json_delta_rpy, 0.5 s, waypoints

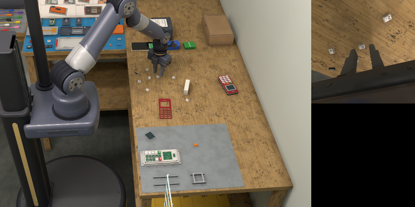R 473 287 32, -1 0 -100, 74 -67 0, 29. Base. Camera 223 -1339 1410, 11 71 -70, 99 -11 4

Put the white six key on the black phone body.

{"arm": {"position": {"x": 0.5, "y": 2.8, "z": -1.0}, "rotation": {"roll": 0.1, "pitch": 0.0, "yaw": 0.5}}}
